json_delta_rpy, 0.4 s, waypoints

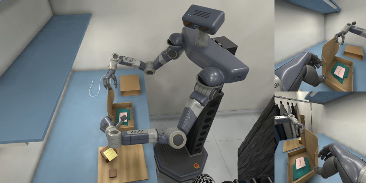R 544 -211 171, -17 62 -77, 83 50 22, 30, tips 15 24 124, 22 69 125, 5 69 125, -13 69 122, -27 71 110. L 589 112 171, -33 -55 -77, -65 72 -23, 29, tips 15 -25 124, 21 -69 126, 3 -69 126, -13 -70 122, -27 -71 109. Base. Camera 576 809 1026, -15 -73 -67, -97 23 -3

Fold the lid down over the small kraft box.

{"right": {"position": {"x": 29.5, "y": 14.4, "z": -5.0}, "rotation": {"roll": 14.7, "pitch": 21.6, "yaw": -5.0}, "thumb": {"thumb_x": 0.0, "thumb_y": 0.0, "thumb_z": -0.1}, "middle": {"middle_x": 0.0, "middle_y": 0.1, "middle_z": 0.0}, "ring": {"ring_x": 0.0, "ring_y": -0.1, "ring_z": 0.0}, "little": {"little_x": 0.1, "little_y": 0.2, "little_z": 0.0}}, "left": {"position": {"x": 25.1, "y": -22.2, "z": -5.1}, "rotation": {"roll": -7.2, "pitch": 25.1, "yaw": 6.8}, "thumb": {"thumb_x": 0.1, "thumb_y": 0.6, "thumb_z": 0.6}, "index": {"index_x": 0.0, "index_y": 0.3, "index_z": -0.5}, "middle": {"middle_x": 0.0, "middle_y": 0.2, "middle_z": -0.4}, "ring": {"ring_x": 0.5, "ring_y": 0.5, "ring_z": 0.0}, "little": {"little_x": -0.1, "little_y": -0.1, "little_z": 0.0}}, "base": {"forward": -0.2, "left": -0.1, "turn_left": 0.0}}
